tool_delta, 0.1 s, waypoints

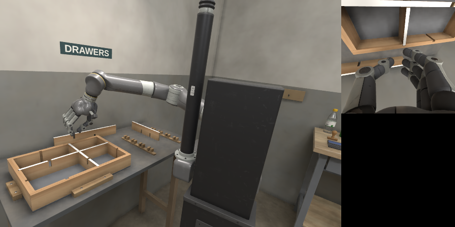R -446 364 852, -42 91 2, -62 -27 -74, 20, tips 0 -23 176, 30 21 178, 0 21 178, -30 20 178. Base. Camera 499, 3 27 96, 99 -10 0

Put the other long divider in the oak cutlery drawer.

R477480503501493535501t500500500i500500500m500500500r500500500 B499500500
